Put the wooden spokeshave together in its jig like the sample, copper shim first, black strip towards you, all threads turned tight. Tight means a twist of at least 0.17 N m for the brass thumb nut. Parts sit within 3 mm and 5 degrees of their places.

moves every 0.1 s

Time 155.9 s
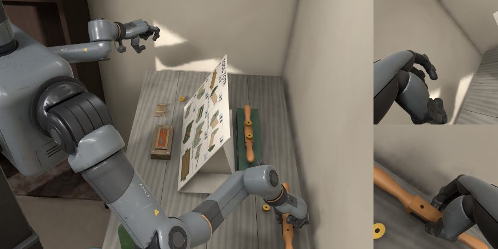C544 R577751416500600500599500487022t516526623i525564625m506564625r487542557e488684357 L466700572533587536431549446021t517480608i526428609m506456575r487460567e347680515

R499468500
R497462499500500498500
R496453500501499496500e500487482
R494447501501499494500e499486481
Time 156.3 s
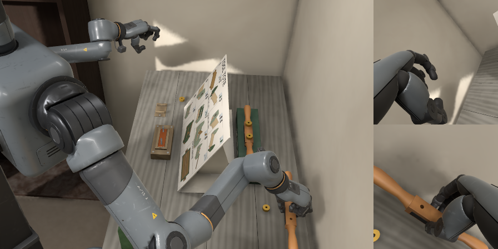C544 R576735416503600501599497488022t516526623i525564625m506564625r487542557e488680352 L466700572533587536431549446021t517480608i526428609m506456575r487460567e347680515

R493443503502500491500e497488482
R492444504502500489500e495490485
R492444505502499489500e496491487
R492444507503499488500e497493490
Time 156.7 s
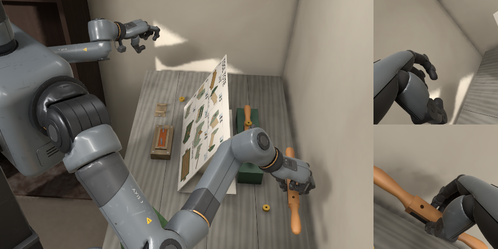C544 R573711417518598504598482488022t516526623i525564625m506564625r487542557e486675345 L465700572533587536431549446021t517480608i526428609m506456575r487460567e347680515

R491446509504500488500e498495493
R491445511504500488500e501495497
R490447513504500489500e504496500
R490447515504499490500e508497503
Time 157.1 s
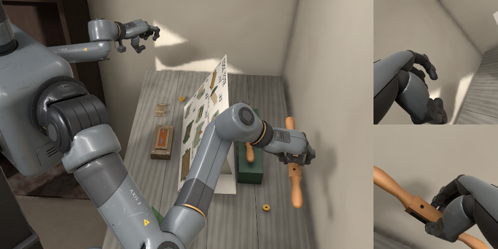C544 R569687422535593510593466487022t516526623i525564625m506564625r487542557e486673343 L465700572533587536431549446021t517480608i526428609m506456575r487460567e347680515

R490449518504499491500e512497507
R489449521504499492500e517496512
R487451525505499495500e523496518
R486454529505499498500e528495524
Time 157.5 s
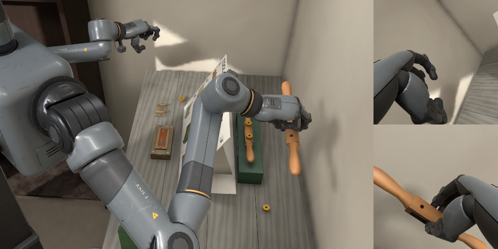C544 R565665431545588516589457486022t516526623i525564625m506564625r487542557e493671348 L465700572533587536431549446021t517480608i526428609m506456575r487460567e347680515

R485458533504498500500
R483463537504498501500
R479471542505498502500
R476479546505498503500
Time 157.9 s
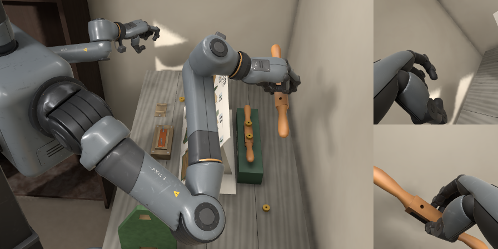C544 R557649447544587524590458485022t516526623i525564625m506564625r487542557e506669364 L466700572533587537431549446021t517480608i526428609m506456575r487460567e347680515

R473491547505498503500e519497544
R471502547505498503500e512500541
R470512544505497504500e504506537
R469519542505497504500e498511534
